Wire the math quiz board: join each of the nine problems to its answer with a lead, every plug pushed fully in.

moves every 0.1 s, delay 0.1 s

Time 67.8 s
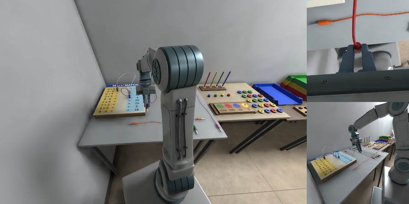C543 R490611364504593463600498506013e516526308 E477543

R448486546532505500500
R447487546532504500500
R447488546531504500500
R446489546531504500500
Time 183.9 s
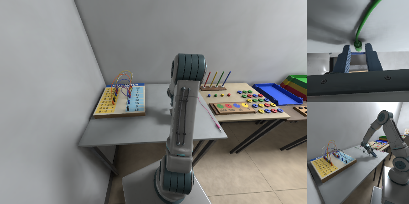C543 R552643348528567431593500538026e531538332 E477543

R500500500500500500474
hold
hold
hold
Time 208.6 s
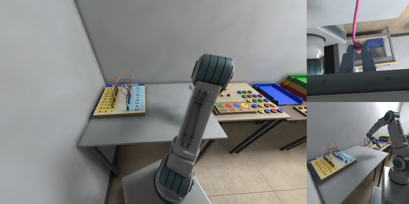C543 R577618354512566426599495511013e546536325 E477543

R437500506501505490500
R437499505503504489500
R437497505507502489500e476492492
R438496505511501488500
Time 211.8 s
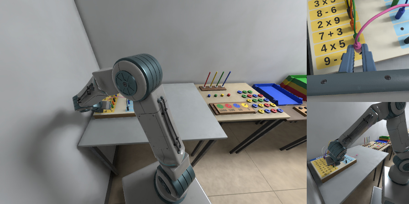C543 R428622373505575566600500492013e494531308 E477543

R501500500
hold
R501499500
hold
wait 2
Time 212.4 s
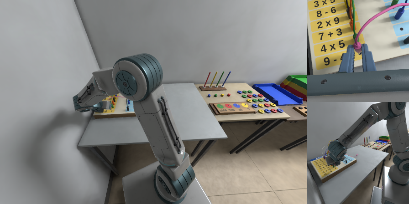C543 R428622373505575566600500492013e495531308 E477543

R500501500502500500500
R501503499503500500500
R501507499
R501510500501500500500
R501510501
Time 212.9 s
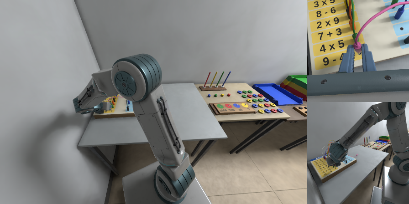C543 R428623372505573568600500492013e494531308 E477543

R501507501
hold
hold
R500501500
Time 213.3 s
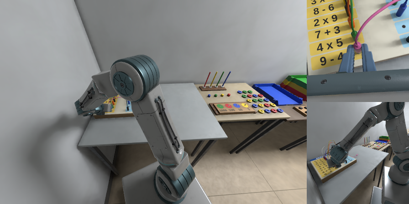C543 R429626373505573568600501492013e493532309 E477543

hold
hold
R500501500
R500504500
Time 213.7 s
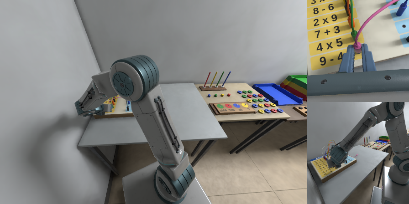C543 R429626373505573568600501491013e492532309 E477543

R500507500
R501510500
R500513499
R500515500
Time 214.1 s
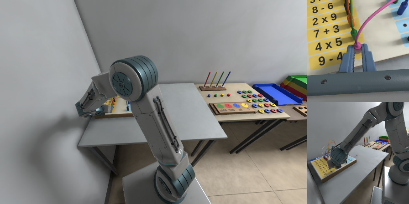C543 R428628373505572569600501492013e491532310 E477543

R500515500
R500519500498500500500
R500517500
R500513500
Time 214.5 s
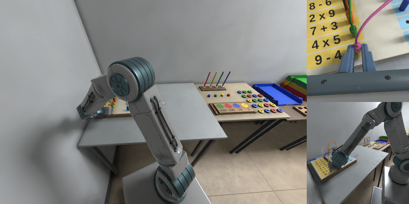C543 R428632373505572570600501491013e489534311 E477543

R500513500
hold
hold
R500506500
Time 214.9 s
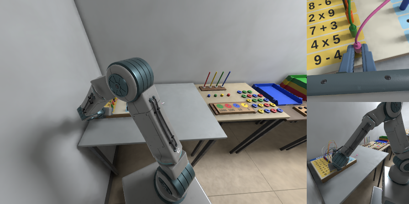C543 R428632373505571571600501491013e488534311 E477543

R500501500
R500499500
R500499500498500500510
hold
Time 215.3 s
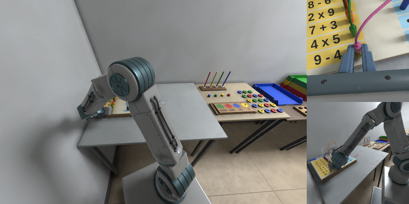C543 R429632373505572569600501491013e490534311 E477543

hold
hold
hold
hold
R500495496
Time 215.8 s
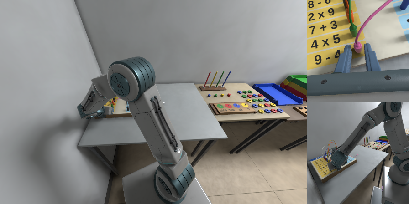C543 R429632373505573568600501491023e490534311 E477543

R500489490
R499479481
R498471473
R498462464500495498500
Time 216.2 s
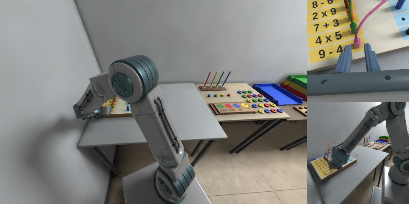C543 R428626367505573568600501491023e492531307 E477543

R502457461500489496500
R513460467499481492500
R526468479499475488500
R536482495500473485500
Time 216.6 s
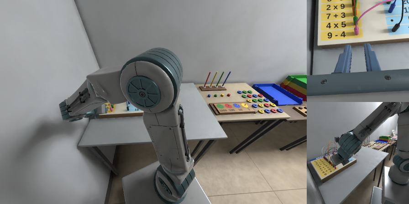C543 R431610353498573568599493511023e504524294 E477543

R540492507502473484540
R539500514503475482540
R539503516505476481533
R537504517504477479500
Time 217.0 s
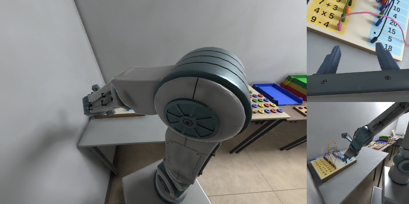C543 R447606356489573568584470546063e519521279 E477543

R538503517502480476500
R537503517499485473500
R537503517497489471500
R538502518495491470500
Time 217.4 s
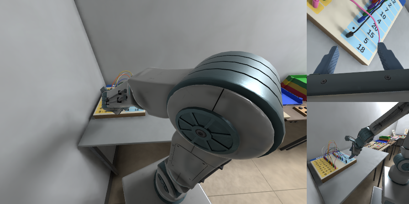C543 R463608363497574567554445564070e523521275 E477543

R541502518494493470500
R544503519492493471500
R545504520489492472500
R542504520486490474500
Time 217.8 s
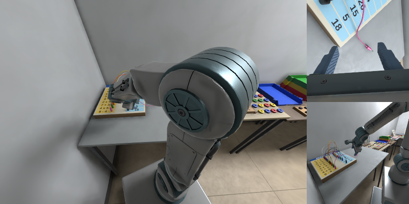C543 R480609371521577560520436574070e521521280 E477543

R539505518484490475500
R535508517483490475500
R531510515482491475500
R528512514483492475500
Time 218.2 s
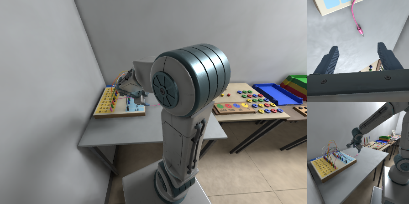C543 R495612379542578547488454588070e517521289 E477543

R528514514483494475500
R530520514483496476500
R531525515482497479500
R531528514485498486500
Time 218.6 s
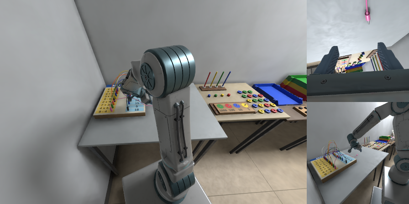C543 R507619385565569532469485594070e510526305 E477543

R529527512489499494500
R522521508
R513514505499500500500
R505507502
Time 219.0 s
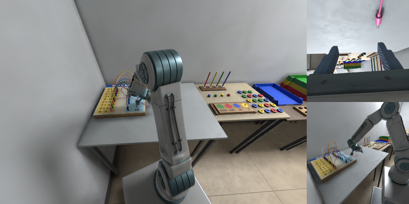C543 R518629389570567524468500595070e508531317 E477543

hold
hold
hold
R500501503500500500460
R499503507500499500460
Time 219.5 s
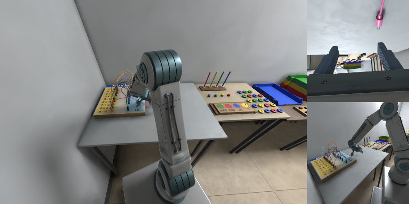C543 R519630390570567524467500595070e508531318 E477543

R498507514500496500473
R497511520500494500500
R497516523500493500500
R497520523500493500500
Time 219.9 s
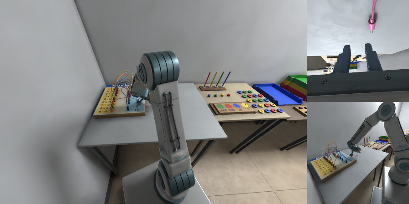C543 R518632395569567527463500593026e507533322 E477543

R498520516500495500500
R499519507
R499515501
R499510499e501504507
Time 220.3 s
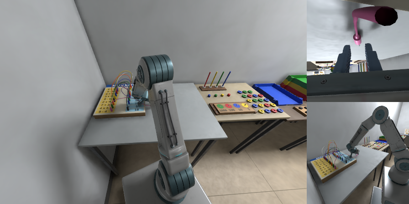C543 R517641401567567532457500590026e504538329 E477543

R500505499e502502504
hold
R500500500
R500500500500500500474
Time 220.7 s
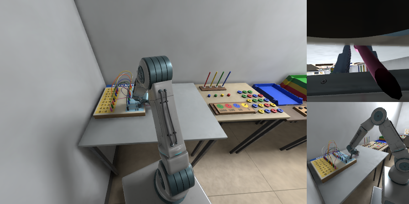C543 R517643401567567532457500590026e504539330 E477543

hold
hold
hold
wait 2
R499493499
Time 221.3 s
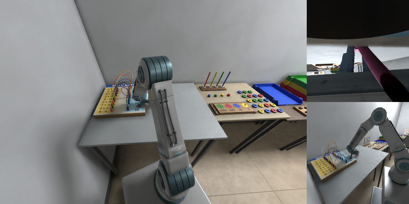C543 R517643401567567532457500590013e504539330 E477543

R498485498500500501500
R496473496500500505500
R494465494500501510500
R489461491498503518500
